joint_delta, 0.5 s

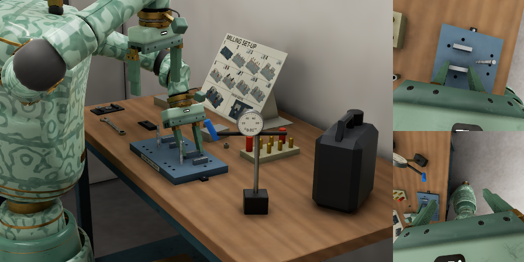R joints 149 67 -100 112 -119 147 -152, 397 -334 333, -1 0 -100, -61 -79 0, 110. L joints 75 29 -77 120 84 -92 -125, 452 10 40, 22 -37 -90, -85 -52 0, 42. Torso joints 224. Base. Camera 525 -1628 716, -3 93 -35, 100 3 -1

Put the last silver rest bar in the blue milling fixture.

L497499499498496502499490 B500500500
